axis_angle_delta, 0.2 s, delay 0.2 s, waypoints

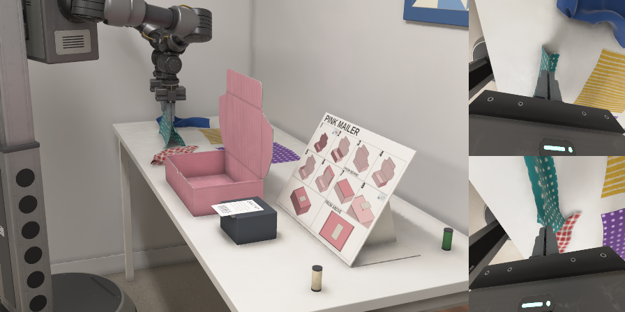R 476 -71 897, 0 0 -100, 89 -45 0, 2. L 566 104 896, 0 0 -100, 89 -46 -1, 2. Base. Camera -785 -1880 1412, 63 72 -29, 75 -66 1

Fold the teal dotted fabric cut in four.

right position: -0.6 0.0 2.0; rotation: 0.03 0.03 -1.00 10.3; gripper: 0.3
left position: 2.3 -2.0 2.0; rotation: 0.00 0.02 -1.00 10.2; gripper: 0.3
base: 0.0 0.0 0.0
